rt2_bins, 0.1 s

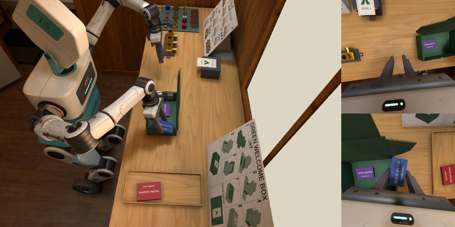R 517 -117 113, 27 -4 -96, -14 -99 0, 54. L 461 261 183, 18 -7 -98, 7 -99 9, 30. Base. Camera 595 -702 1029, -4 58 -81, 99 11 2

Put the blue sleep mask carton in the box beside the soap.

0 127 142 127 128 127 140 167 128 128 128 128 128 128 196 128 128 128
